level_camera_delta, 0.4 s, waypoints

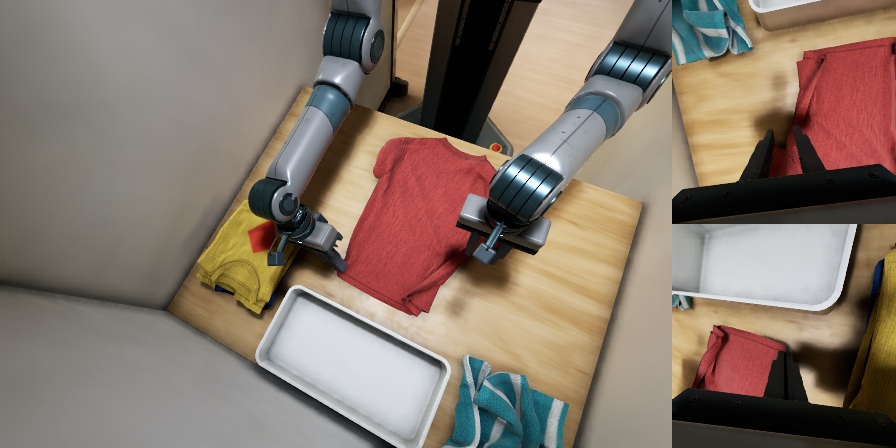R -91 790 174, 34 90 -26, -82 42 38, 2. L 203 715 175, 3 100 -9, -89 7 44, 36. Camera 812, -12 94 33, 99 12 0

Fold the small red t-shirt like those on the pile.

R500500500500500500498 L598486538510500503503
